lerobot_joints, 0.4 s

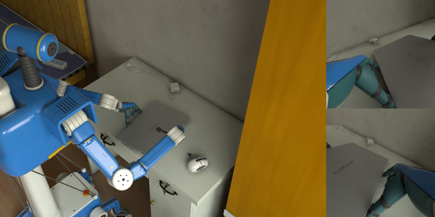R joints 3 41 8 94 66 -68 -6, 524 -371 12, -6 36 -93, 99 15 0, 72, tips 11 -13 122, 14 106 124, 6 44 74. L joints 35 12 -62 103 0 -83 95, 480 -124 11, 8 -37 -93, -98 -21 0, 73, tips 11 13 122, 15 -106 124, 6 -44 75. Torso joints 542. Base. Camera -417 -1240 1523, 50 50 -71, 70 -71 -1
{"right_j1.pos": 2.8, "right_j2.pos": 40.9, "right_j3.pos": 8.0, "right_j4.pos": 94.5, "right_j5.pos": 66.4, "right_j6.pos": -67.7, "right_j7.pos": -6.4, "right_grip.pos": 75, "right_thumb_x.pos": 11.0, "right_thumb_y.pos": -12.6, "right_thumb_z.pos": 122.3, "right_index_x.pos": 14.4, "right_index_y.pos": 105.9, "right_index_z.pos": 123.5, "right_middle_x.pos": 6.1, "right_middle_y.pos": 43.8, "right_middle_z.pos": 74.2, "left_j1.pos": 34.9, "left_j2.pos": 12.2, "left_j3.pos": -62.0, "left_j4.pos": 103.1, "left_j5.pos": -0.1, "left_j6.pos": -83.3, "left_j7.pos": 94.9, "left_grip.pos": 76, "left_thumb_x.pos": 11.4, "left_thumb_y.pos": 13.2, "left_thumb_z.pos": 122.3, "left_index_x.pos": 14.9, "left_index_y.pos": -105.6, "left_index_z.pos": 123.7, "left_middle_x.pos": 6.2, "left_middle_y.pos": -43.7, "left_middle_z.pos": 74.8, "t1.pos": 542.5, "forward.pos": 0.0, "left.pos": 0.0, "turn_left.pos": 0.0}

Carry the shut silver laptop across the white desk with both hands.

{"right_j1.pos": 2.2, "right_j2.pos": 39.5, "right_j3.pos": 6.3, "right_j4.pos": 96.8, "right_j5.pos": 64.3, "right_j6.pos": -66.9, "right_j7.pos": -3.9, "right_grip.pos": 73, "right_thumb_x.pos": 19.0, "right_thumb_y.pos": -11.3, "right_thumb_z.pos": 123.5, "right_index_x.pos": 15.5, "right_index_y.pos": 105.2, "right_index_z.pos": 123.8, "right_middle_x.pos": 6.1, "right_middle_y.pos": 43.8, "right_middle_z.pos": 74.7, "left_j1.pos": 36.1, "left_j2.pos": 8.5, "left_j3.pos": -62.2, "left_j4.pos": 98.5, "left_j5.pos": -0.8, "left_j6.pos": -82.4, "left_j7.pos": 95.2, "left_grip.pos": 75, "left_thumb_x.pos": 17.8, "left_thumb_y.pos": 11.4, "left_thumb_z.pos": 123.8, "left_index_x.pos": 15.7, "left_index_y.pos": -105.6, "left_index_z.pos": 124.2, "left_middle_x.pos": 6.2, "left_middle_y.pos": -43.7, "left_middle_z.pos": 74.7, "t1.pos": 542.0, "forward.pos": 0.0, "left.pos": 0.1, "turn_left.pos": 0.0}
